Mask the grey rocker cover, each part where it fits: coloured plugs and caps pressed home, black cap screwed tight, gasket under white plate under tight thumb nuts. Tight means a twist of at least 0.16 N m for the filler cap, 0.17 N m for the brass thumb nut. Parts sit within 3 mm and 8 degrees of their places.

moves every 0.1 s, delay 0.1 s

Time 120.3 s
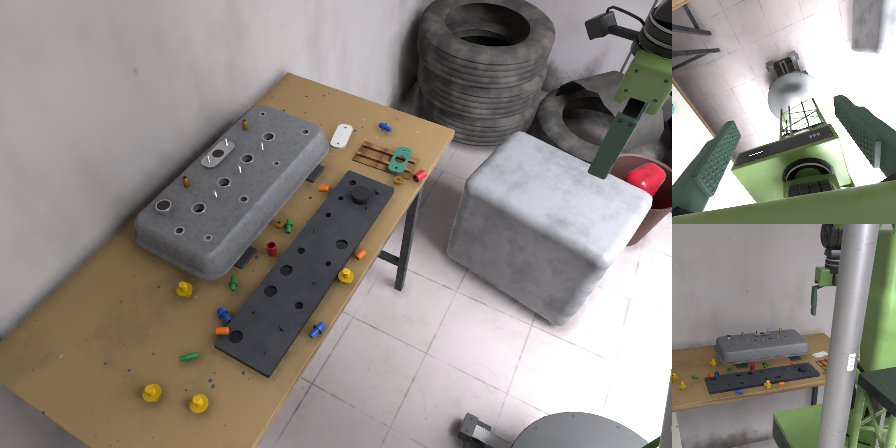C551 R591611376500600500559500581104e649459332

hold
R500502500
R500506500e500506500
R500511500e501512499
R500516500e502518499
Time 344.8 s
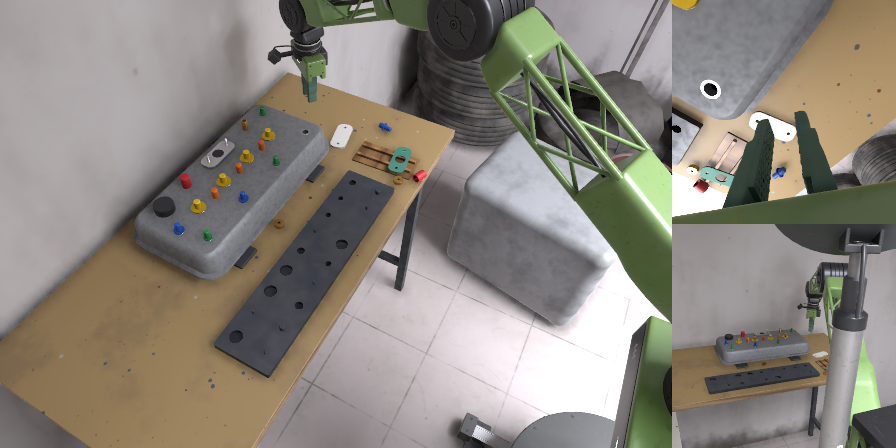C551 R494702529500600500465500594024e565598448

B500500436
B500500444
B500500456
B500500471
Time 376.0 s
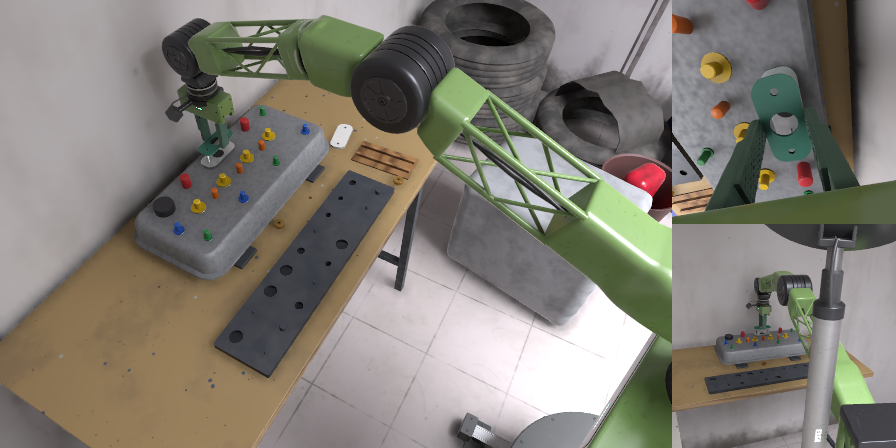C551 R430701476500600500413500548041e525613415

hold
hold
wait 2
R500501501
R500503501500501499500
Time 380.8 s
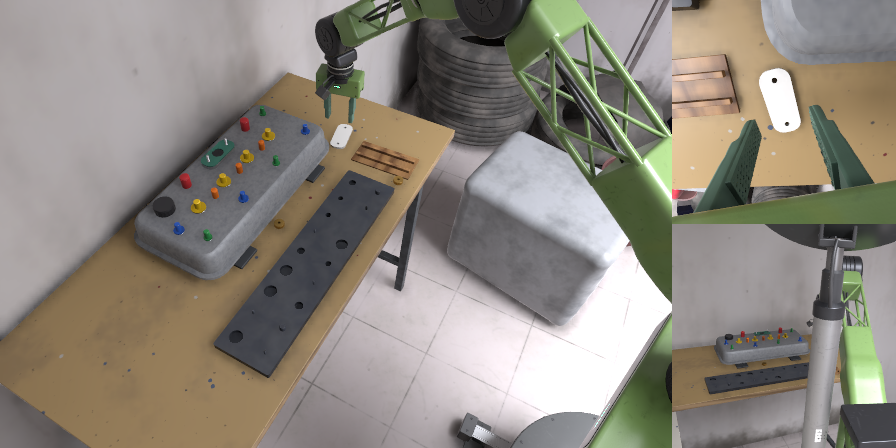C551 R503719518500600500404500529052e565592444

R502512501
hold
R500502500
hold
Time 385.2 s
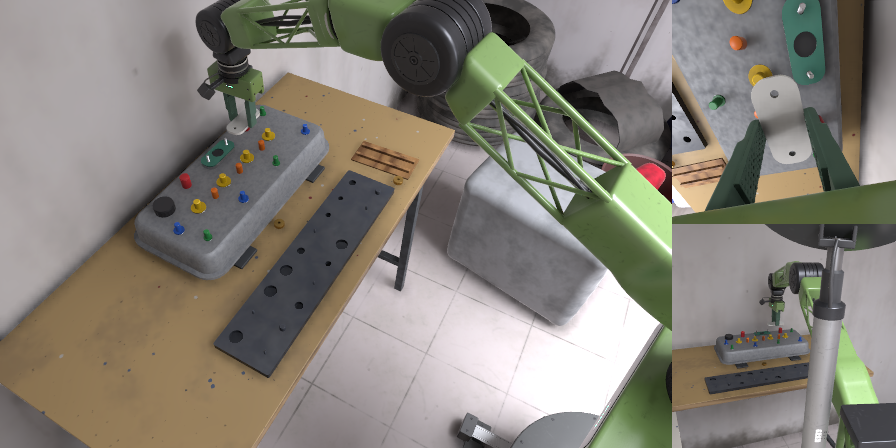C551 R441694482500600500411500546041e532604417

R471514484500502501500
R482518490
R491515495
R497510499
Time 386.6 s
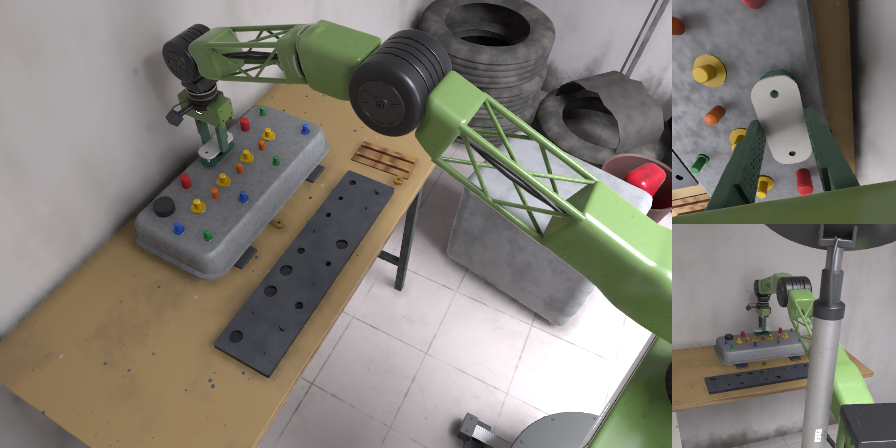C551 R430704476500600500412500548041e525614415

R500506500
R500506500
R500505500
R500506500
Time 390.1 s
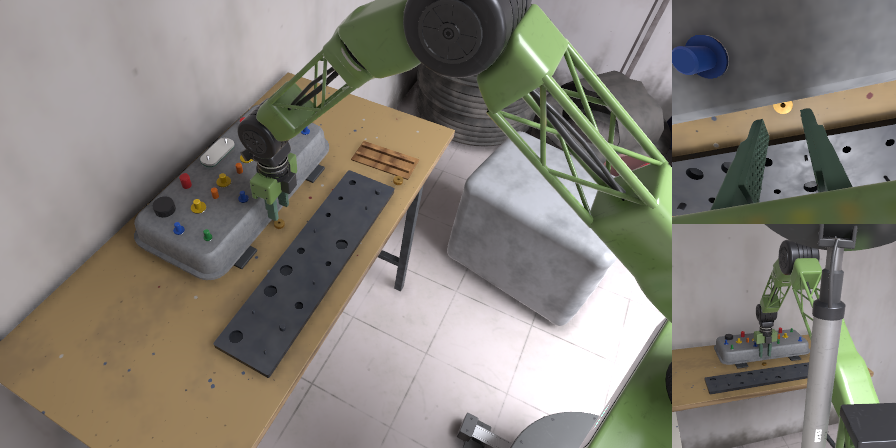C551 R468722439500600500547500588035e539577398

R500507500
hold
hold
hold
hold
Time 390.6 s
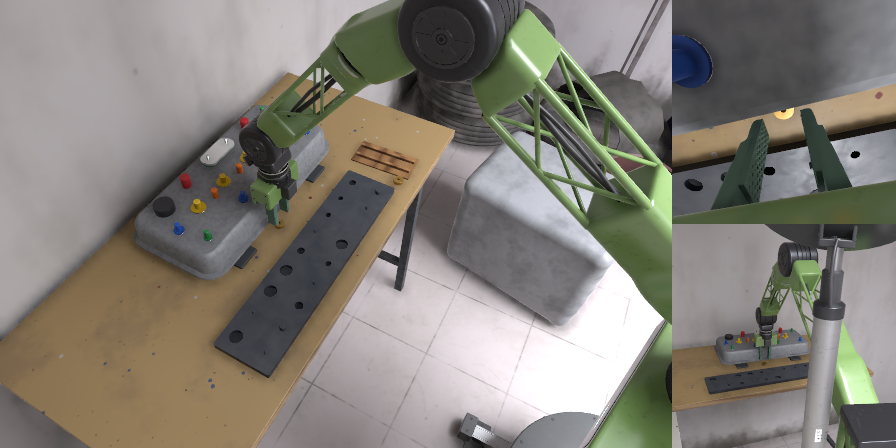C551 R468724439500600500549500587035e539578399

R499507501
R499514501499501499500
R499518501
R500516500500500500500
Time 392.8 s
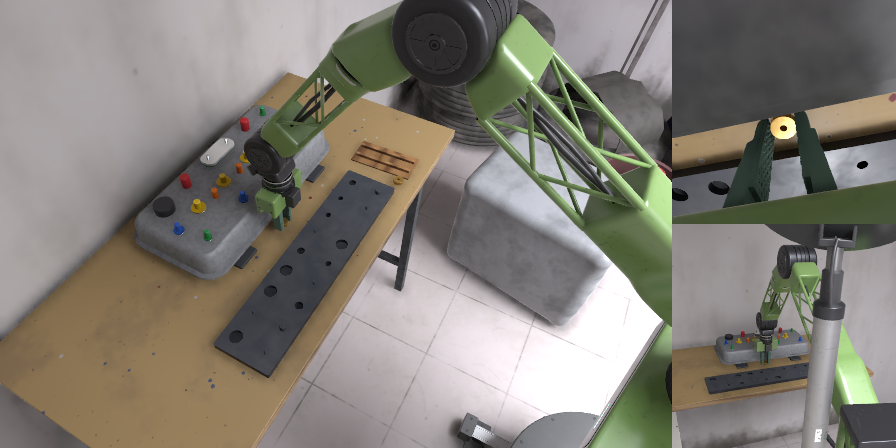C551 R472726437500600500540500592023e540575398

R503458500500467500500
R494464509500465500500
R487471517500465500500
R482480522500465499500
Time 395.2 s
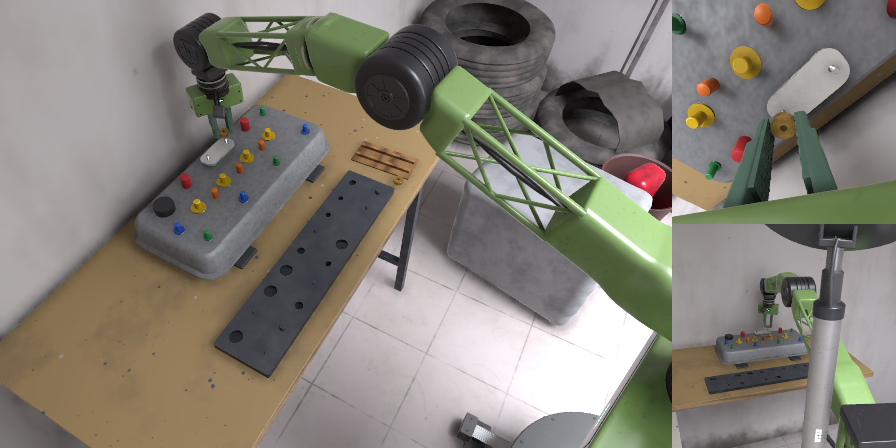C551 R434702483500600501414500449023e527614419

hold
hold
R500501500499500500500
R500502500
R500504500499500500500
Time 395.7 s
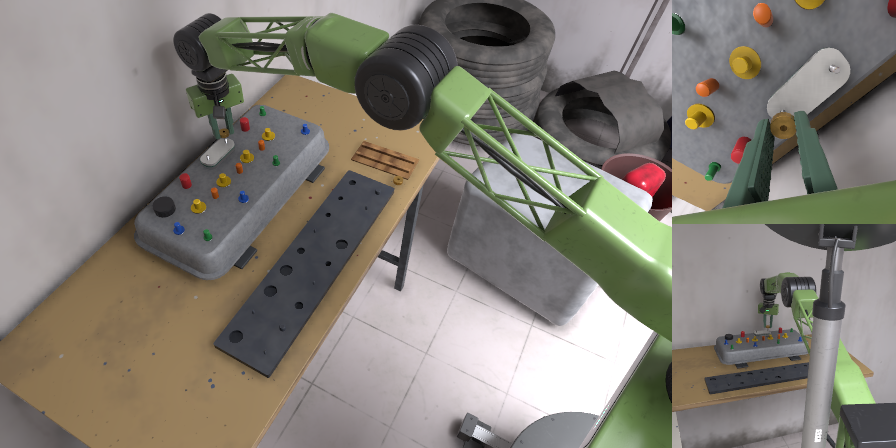C551 R434702483500600500414500449023e527615420

R500505500
R500506500
R500505500
R500505500
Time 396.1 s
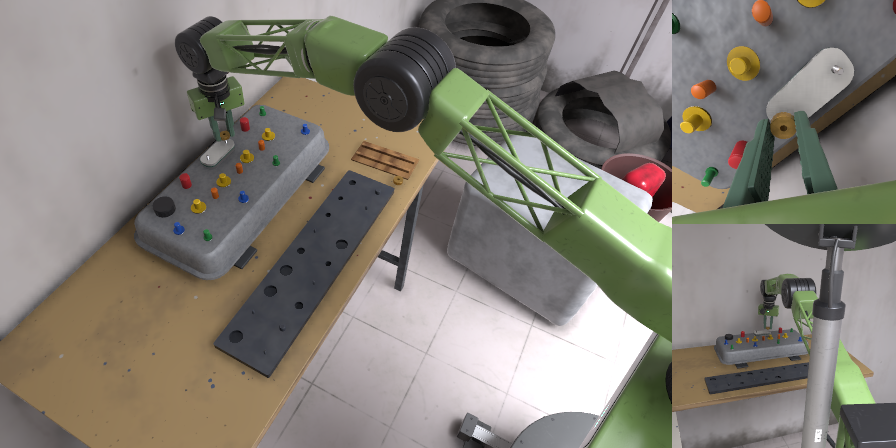C551 R434705483500600499414500449023e527616420

R500505500
R500506500
R500505500
hold
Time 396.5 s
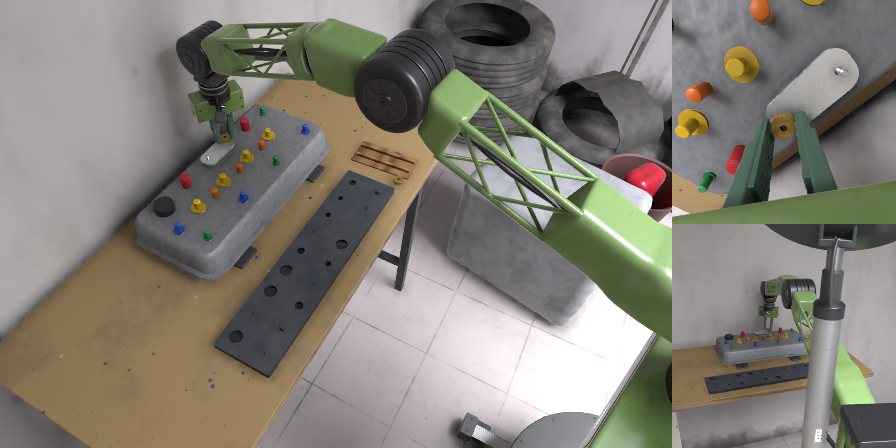C551 R434706484500600499414500449023e527617420

R500500500
hold
hold
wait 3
R500500500500509501500
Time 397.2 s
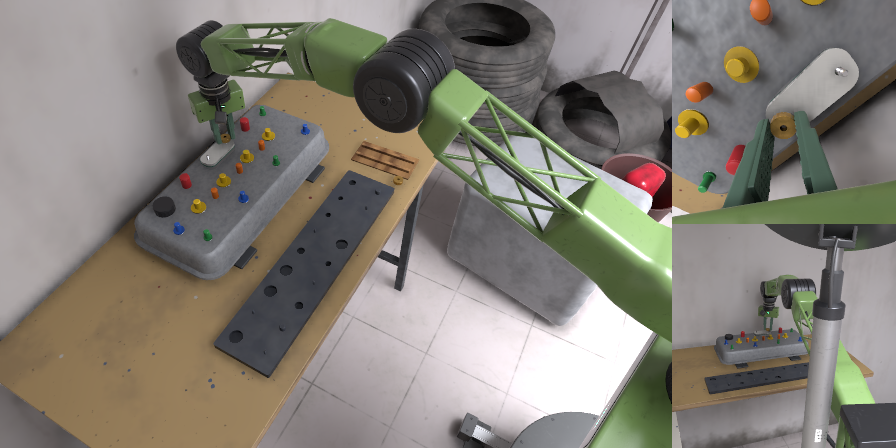C551 R434706484500600499414500449023e527617420

R500500500500520501500
R500500500500530500500
R500500500500538500500
R500500500500541500500
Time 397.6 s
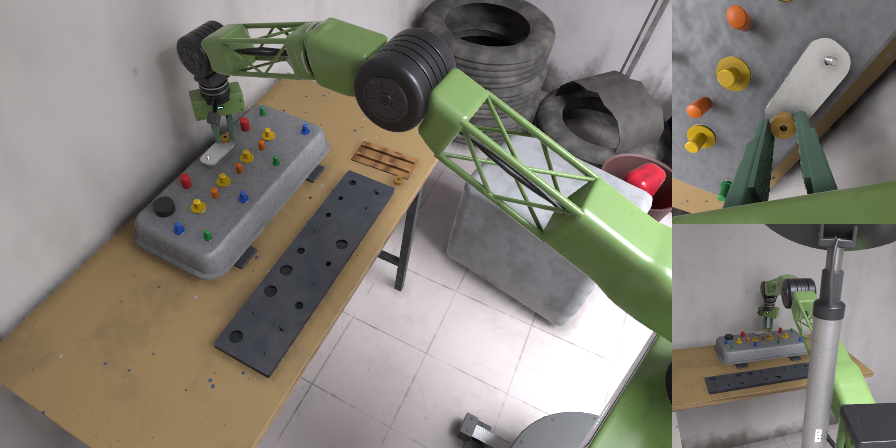C551 R434706484500600500402500480023e527616420

R500500500499541500500
R501500500499542501500
R501500500500542501500
R501500499500541500500
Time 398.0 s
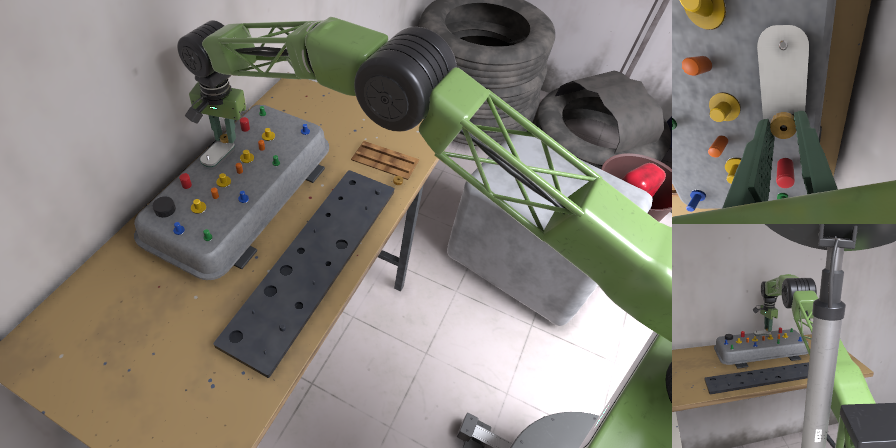C551 R435706484499600499409499541023e528615420

R500500499500541500500
R500500499500542500500
R501500499500542500500
R501500499500542500500
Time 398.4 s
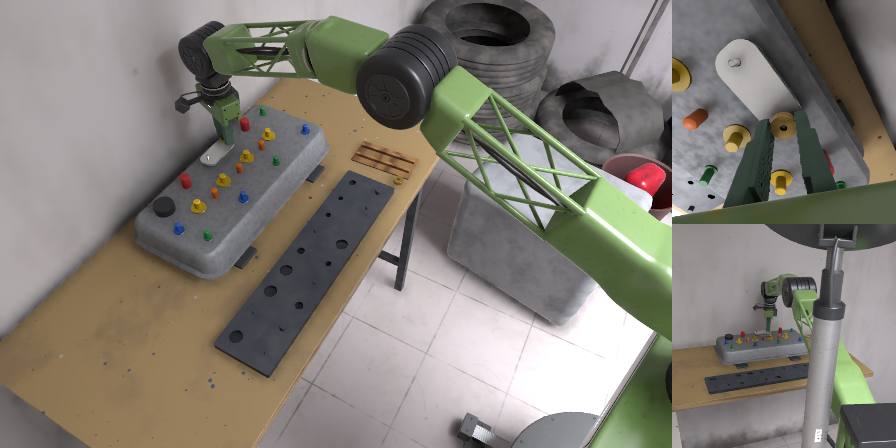C551 R435706483499600500449499586023e528614420

R500500499499542500500
R500500499499541500500
R500500499500541500500
R500500499499542500500
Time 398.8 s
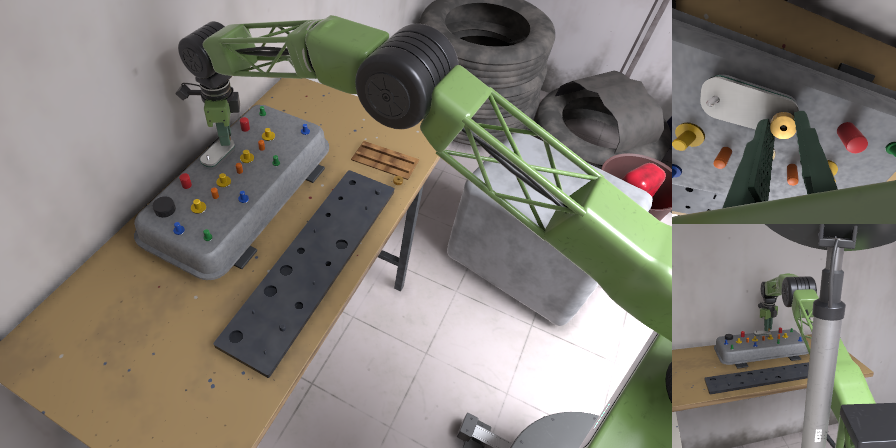C551 R435706483499600501508500600023e528614419

R500500499499542500500
R500500499500542500500
R500500499499542500500
R500500499499541500500
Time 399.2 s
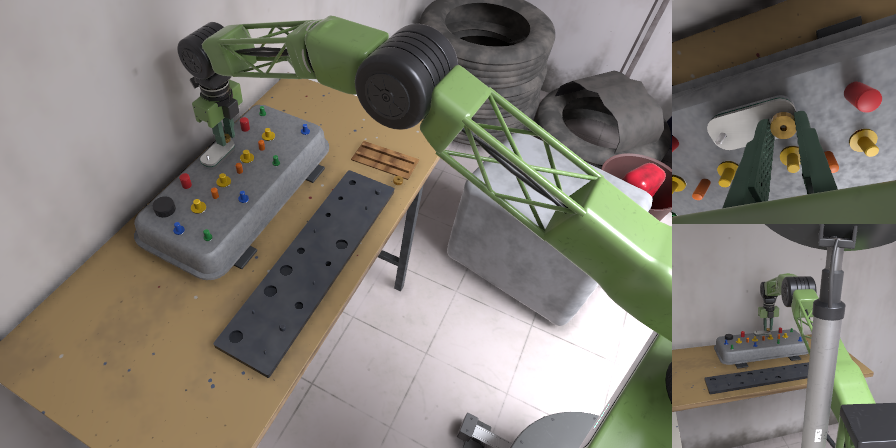C551 R435706483499600501564500576023e528614419

R500500499500541500500
R499500499500542501500
R499500499499542501500
R499500499499542500500
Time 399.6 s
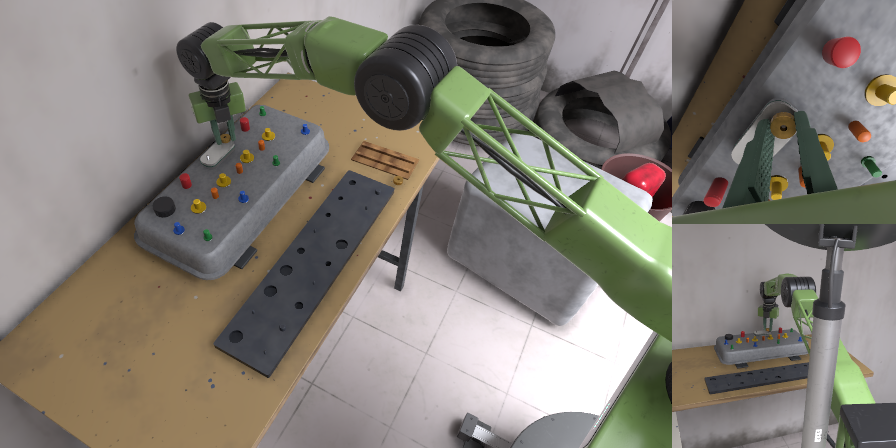C551 R435706483500600501597500525023e527615419

R499500499499542500500
R499500499500541501500
R499500499500541501500
R499500499499542501500
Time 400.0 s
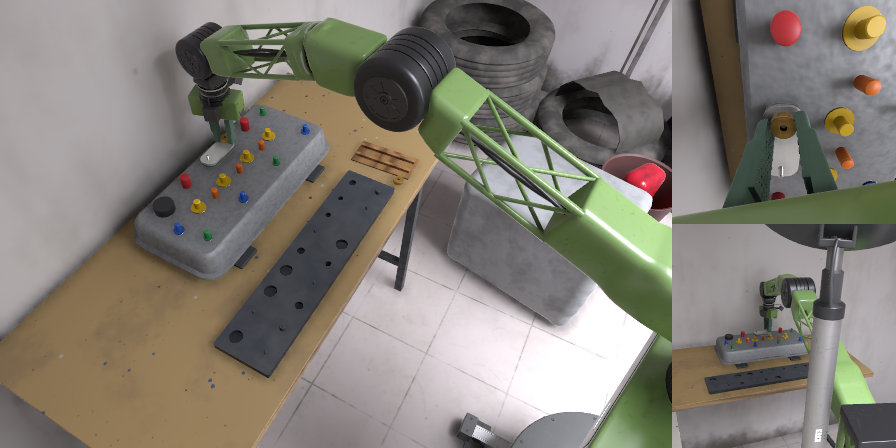C551 R434706483500600501594500465023e527615419

R499500500499542501500
R499500500499542500500
R499500500500542500500
R499500500500541501500
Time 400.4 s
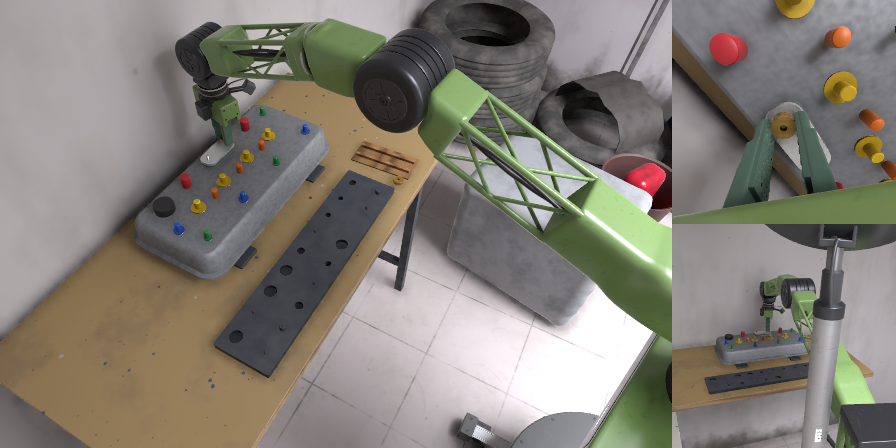C551 R434706483501600500556500417023e527616419

R499500500499541501500
R500500500500542500500
R500500500500541500500
R499500500499534500500
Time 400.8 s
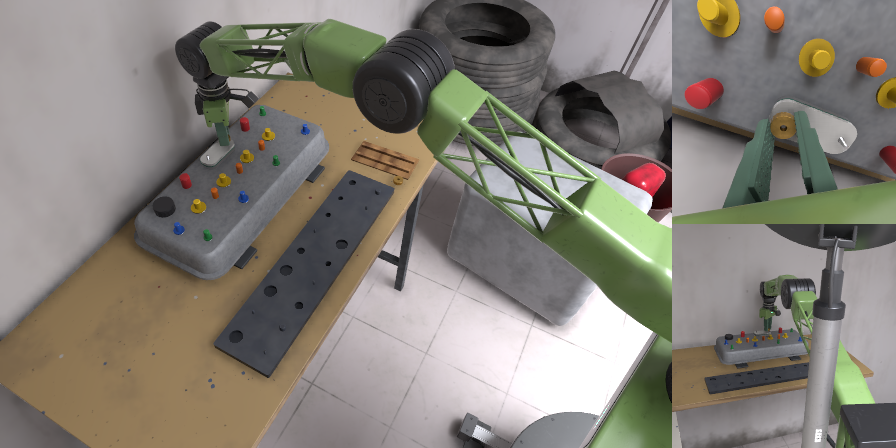C551 R434706483500600500498500400023e527617420

R500500500500525500500
R499500500500514501500
hold
hold
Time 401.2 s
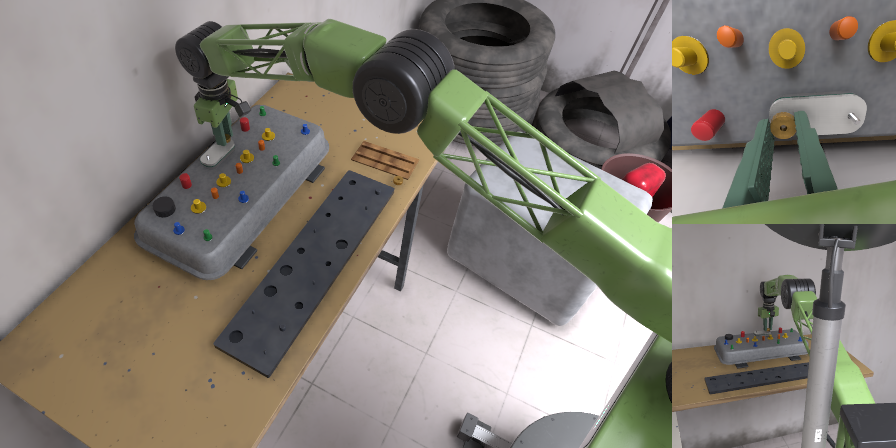C551 R434706483500600500467500406023e527617420

R499500499500491500510
R499500499500480500500
R500500499500469501500
R501500500500462501500
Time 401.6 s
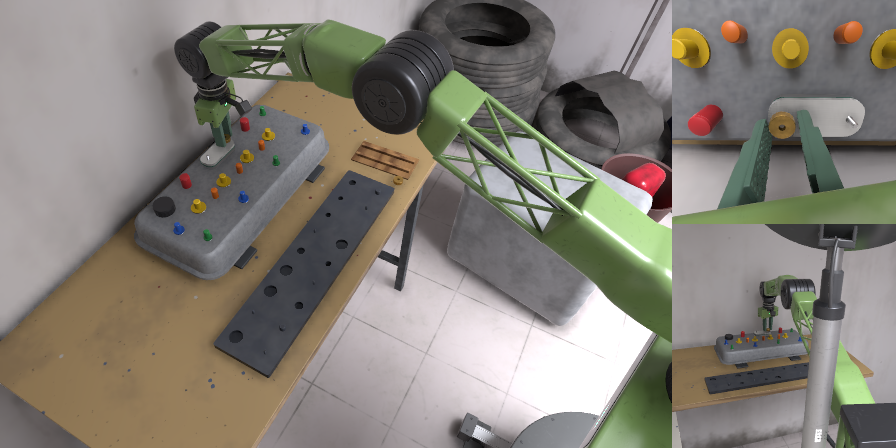C551 R434706483500600500486500401033e527616420

R500499500500459500500
R499500499500459500500
R500500499500459500500
R501499500500459500500
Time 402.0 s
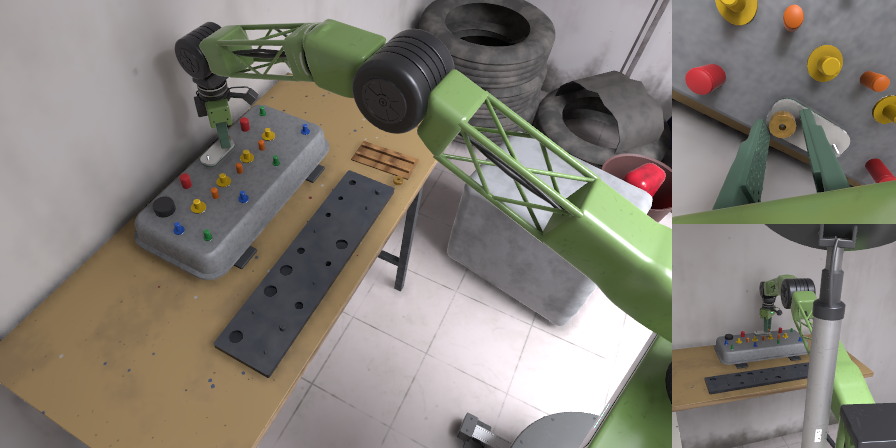C551 R434706483500600500544500410033e527616419

R501500500500459500500
R501501500500459500500
R501500500500459500500
R500501500500459500500
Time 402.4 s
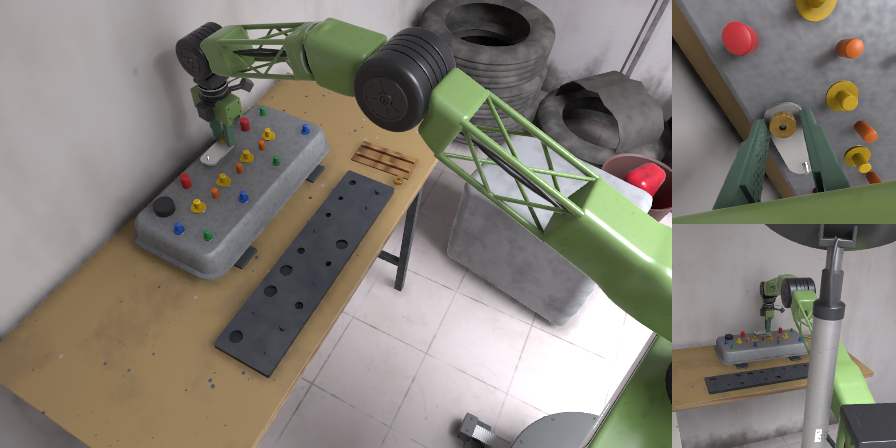C551 R434706483500600500587500452033e527615419

R500500500501459500500
R501500500501459500500
R501500499500459500500
R501501500500459500500
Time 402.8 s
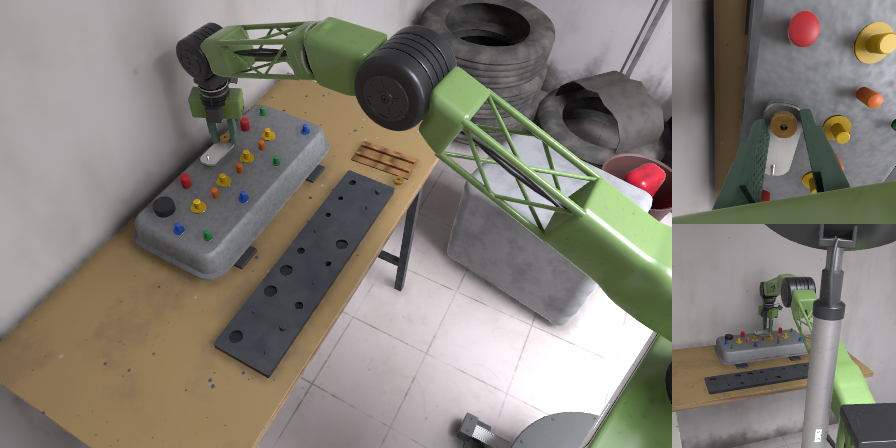C551 R434706483500600501599500510033e527614419

R500500501500458500500
R500500501500458500500
R500501501500459500500
R501500500500459500500
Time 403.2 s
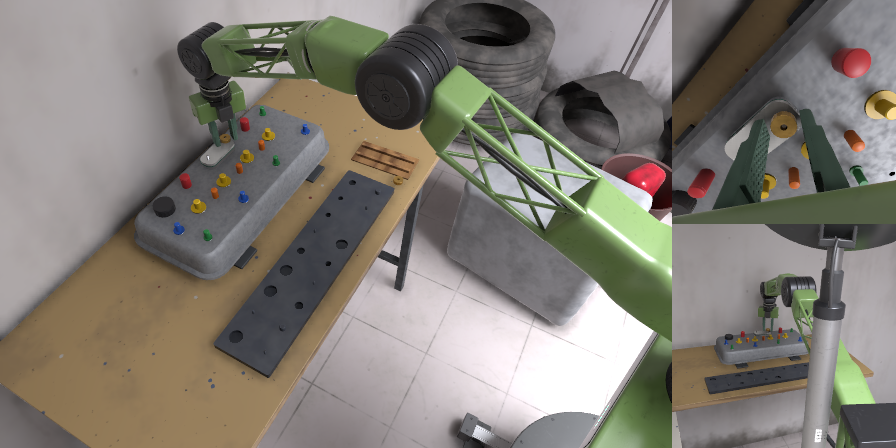C551 R435707483499600500575500566033e528614419

R501499500500459500500
R500500500501459500500
R500501501501459500500
R500500501500459500500
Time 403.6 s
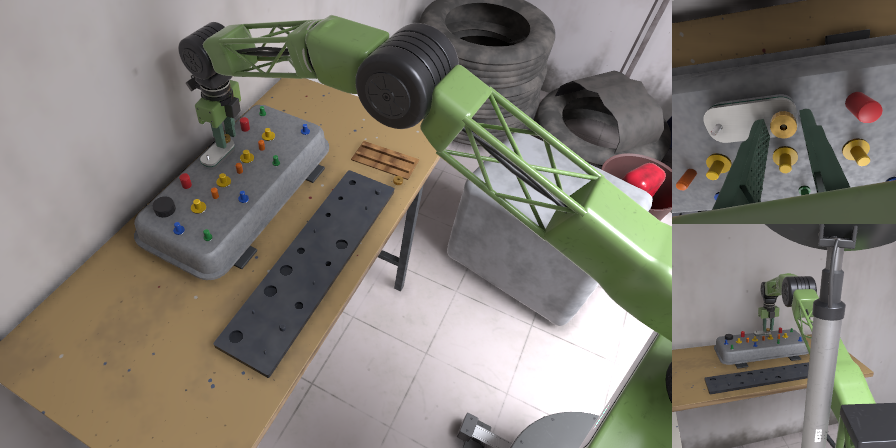C551 R435706483499600501524500597033e528614419

R500500501500459500500
R500500500500459500500
R500500500500459500500
R499501501500458500500
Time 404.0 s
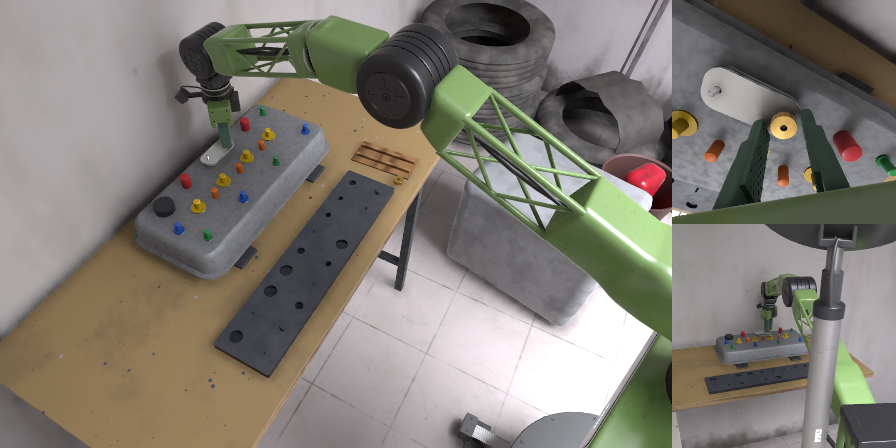C551 R435706483499600500464500593033e528615420

R499501501501458500500
R500500500501459500500
R500499500500459500500
R499500500500459500500
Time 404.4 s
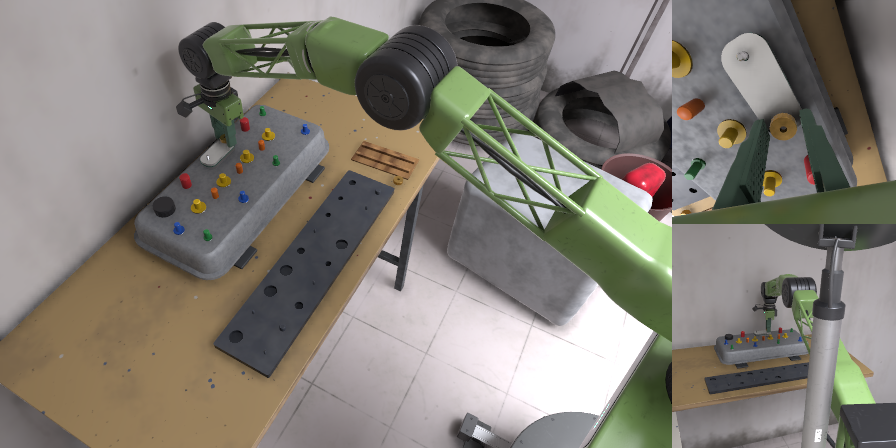C551 R435707483499600500417499555033e528615420

R499501500500459500500
R500500500500460500480
R500500500500466500500
R500500500500475500500
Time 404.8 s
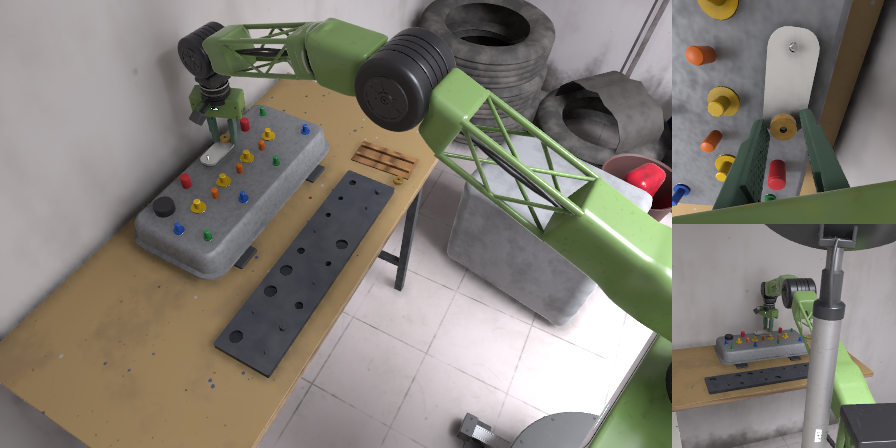C551 R434707484499600499400499499026e527616420

R500499500500486500500
R500499500500497500500
R500499500500509500500
R500499500500519500500
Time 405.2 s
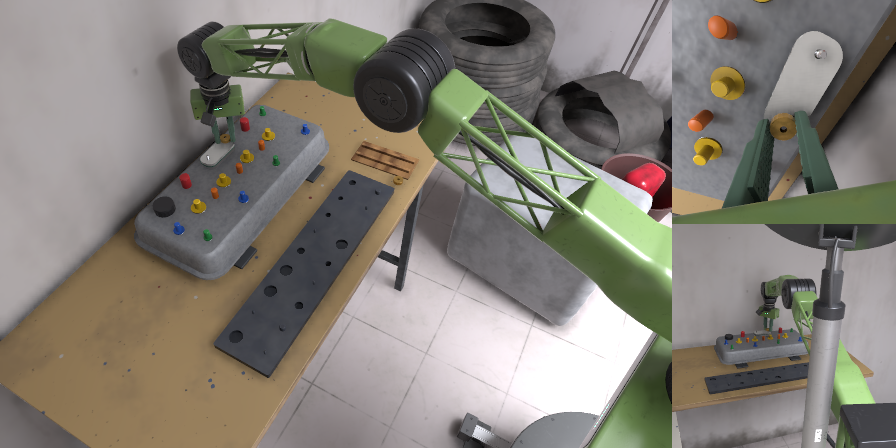C551 R434707484500600499401499484024e527617420

R500499500500530500500
R500499500500538500500
R500499500500541500500
R501499500500541500500
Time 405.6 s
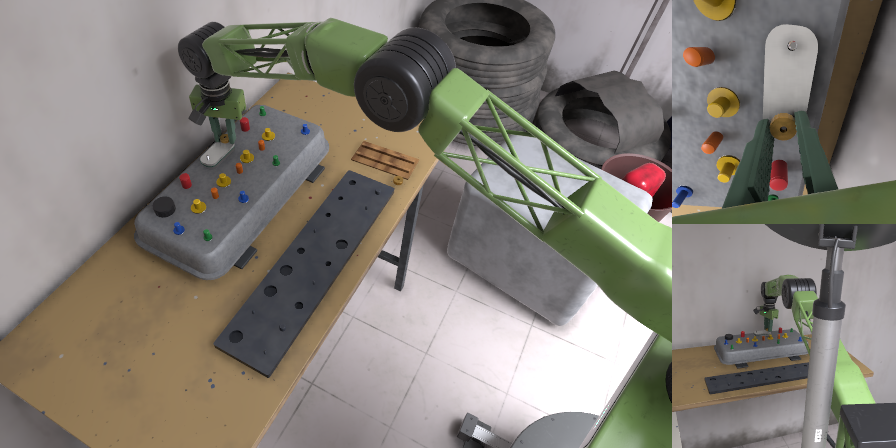C551 R435707484499600499405500530024e527616420

R501499499500541500500
R500499499500541500500
R500499499500541500500
R500499499500541500500
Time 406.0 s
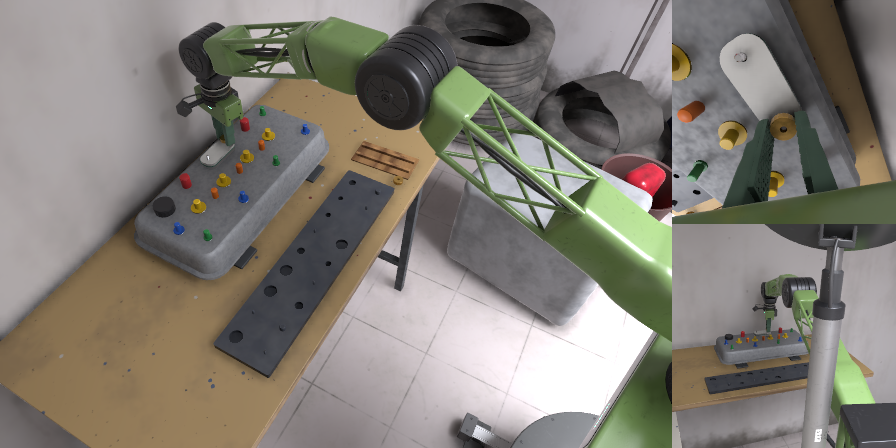C551 R435707483499600500439499579024e528615420

R500499499500541500500
R500499499500541500500
R500499499499542500500
R500499499499542500500
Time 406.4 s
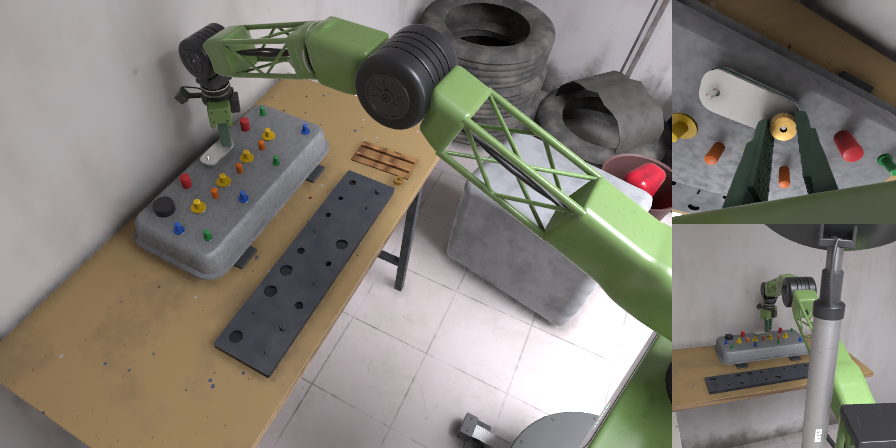C551 R435707483499600500496499600024e528615420

R500499499500541500500
R500499499500541500500
R500499499499541500500
R500499499499541500500
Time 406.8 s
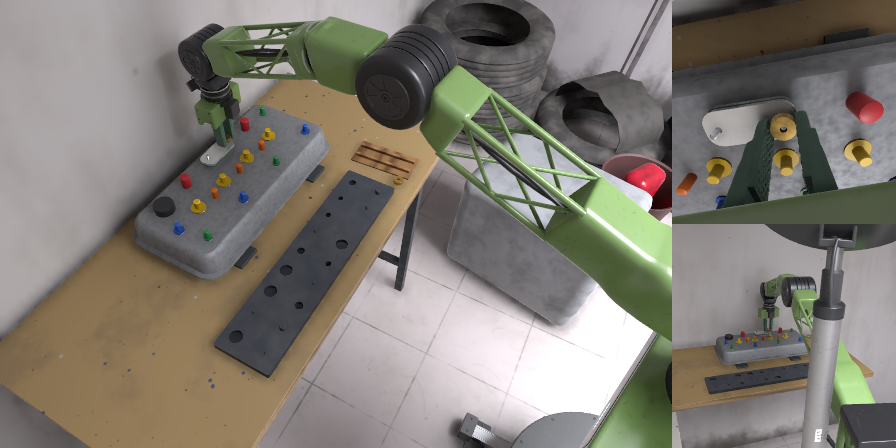C551 R435707483499600501554500584024e527615419

R500499499500541500500
R499499499500542501500
R499499499499542501500
R499498499499541501500
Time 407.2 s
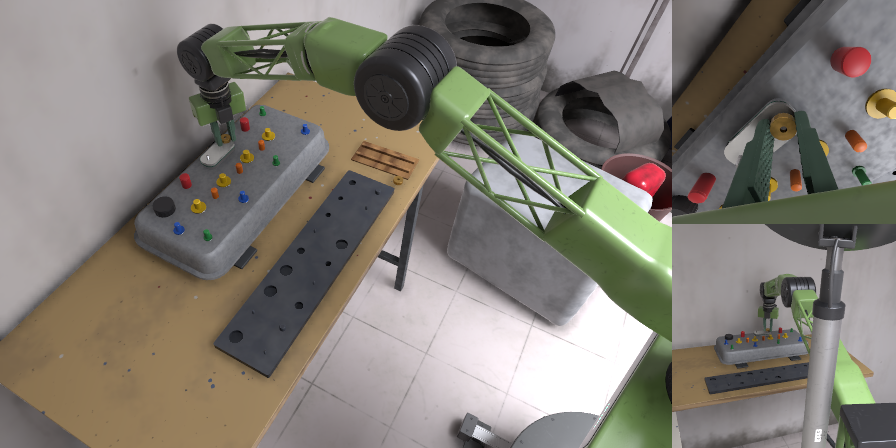C551 R435707483500600501593500538024e527615419

R499498499500541501500
R499498499500541501500
R499498499499541501500
R499498500499541501500
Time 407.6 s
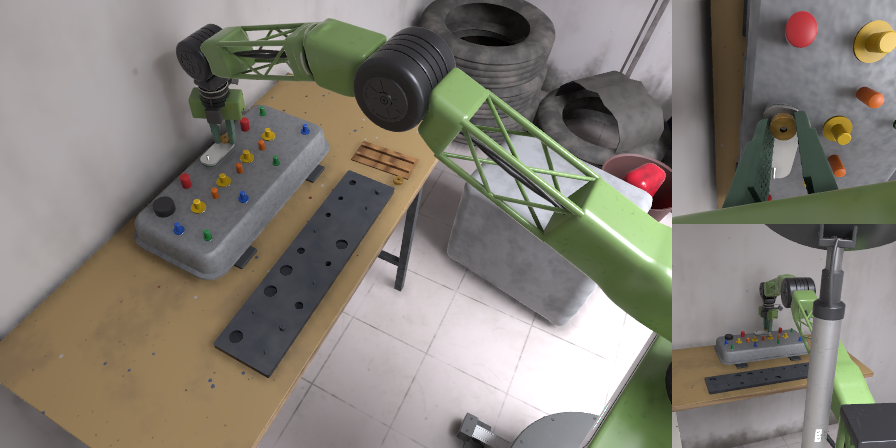C551 R434707483500600501598500478024e527616419

R499498500500542501500
R499498500500542500500
R499498499500541500500
R499498500500541501500
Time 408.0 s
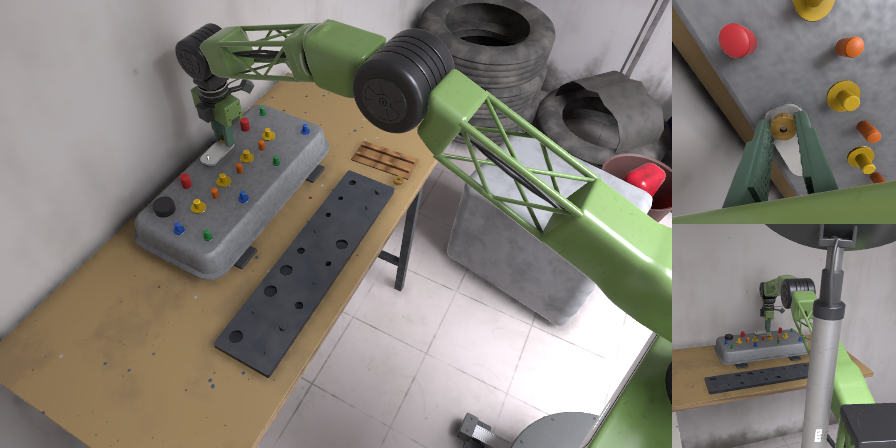C551 R434707483501600500567500426024e527616420

R499498500500541501500
R499498500500541500500
R499498500500541500500
R499498500500540501500
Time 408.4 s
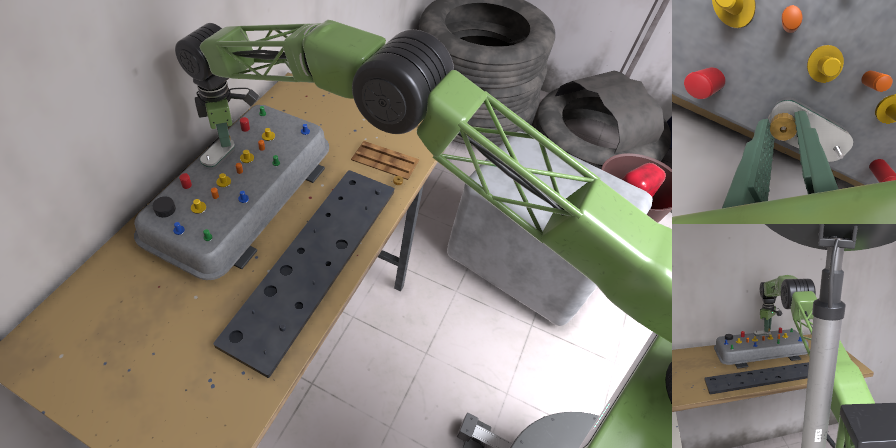C551 R434707483501600500513500401024e527617420

R500498500500534501500
R500498500500526500500
R499498500500514500500
hold
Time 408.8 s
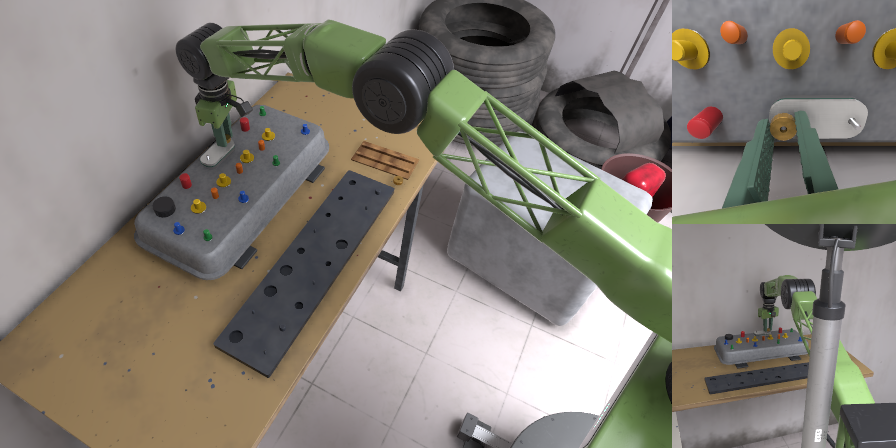C551 R434707483500600500468500405024e527617420

hold
R500500500500500500500
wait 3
R499499499500490500510
R499498499500480500500
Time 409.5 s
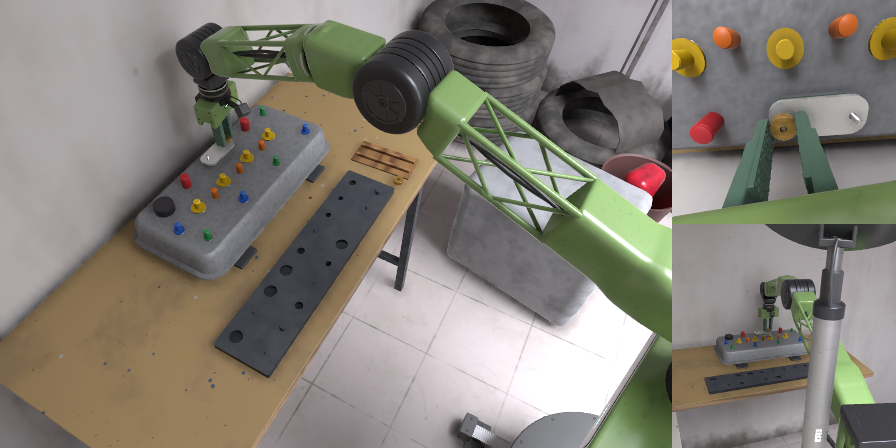C551 R434707483500600500468500405024e527617420

R500499499500470500500
R501500500500463500500
R500500500500459500500
R500499500500459500500
